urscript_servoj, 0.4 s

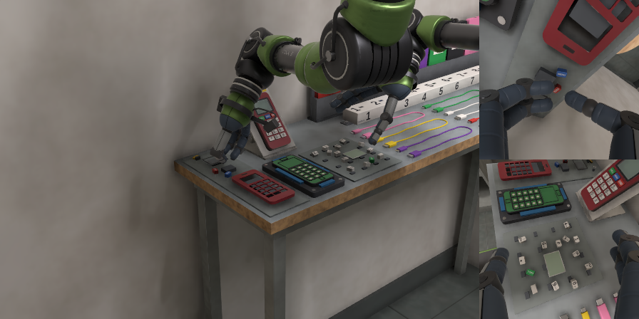R joints 3 -7 92 44 -111 -2, 413 -76 83, 31 65 -69, 95 -27 18, 126, tips 0 -75 146, 12 74 147, -12 74 147. L joints -15 9 75 -39 -101 -43, 519 198 36, 25 13 -96, -45 89 0, 12, tips 0 15 130, 12 -14 130, -12 -14 130. Torso joints 775. Base. Camera -349 811 534, 72 -54 -42, -61 -79 -3
servoj([0.0566, -0.1235, 1.6125, 0.7617, -1.9289, -0.0290]) # right
rq_move(0) # right
set_thumb([0.000, -0.075, 0.146]) # right
set_index([0.012, 0.074, 0.147]) # right
set_middle([-0.012, 0.074, 0.147]) # right
servoj([-0.2686, 0.1507, 1.3037, -0.6833, -1.7555, -0.7483]) # left
rq_move(231) # left
set_thumb([0.000, 0.015, 0.130]) # left
set_index([0.012, -0.014, 0.130]) # left
set_middle([-0.012, -0.014, 0.130]) # left
set_torso([0.775])
set_base([0.000, 0.000, 0.0000])

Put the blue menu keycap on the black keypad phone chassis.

servoj([-0.2852, 0.1432, 1.2784, -0.6879, -1.7522, -0.6370]) # left
rq_move(229) # left
set_index([0.012, -0.013, 0.130]) # left
set_middle([-0.012, -0.013, 0.130]) # left
